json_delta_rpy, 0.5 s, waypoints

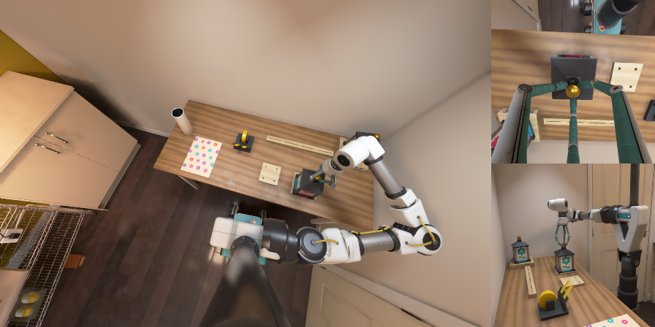R 352 -315 1057, 1 0 -100, 55 84 0, 25, tips 0 -19 199, 16 9 199, -16 10 200. Base. Camera 51 0 1874, 35 7 -93, 19 -98 -1

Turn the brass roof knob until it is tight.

{"arm": {"position": {"x": 0.4, "y": -0.1, "z": 0.3}, "rotation": {"roll": -0.3, "pitch": 0.2, "yaw": 48.3}, "grip": 0.19, "thumb": {"thumb_x": 0.0, "thumb_y": -4.5, "thumb_z": 0.2}, "index": {"index_x": 3.4, "index_y": 2.1, "index_z": 0.2}, "middle": {"middle_x": -3.1, "middle_y": 1.5, "middle_z": 0.2}}, "base": {"forward": 0.0, "left": 0.5, "turn_left": 0.0}}
